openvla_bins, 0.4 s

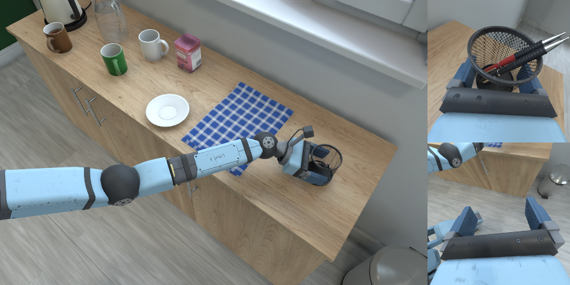R -111 356 394, 25 -33 91, 96 20 -19, 94. L 304 68 872, 94 34 6, -26 80 -54, 79. Camera 1557, -2 -57 -82

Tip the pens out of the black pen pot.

128 128 128 128 128 128 255 128 122 120 128 128 128 193
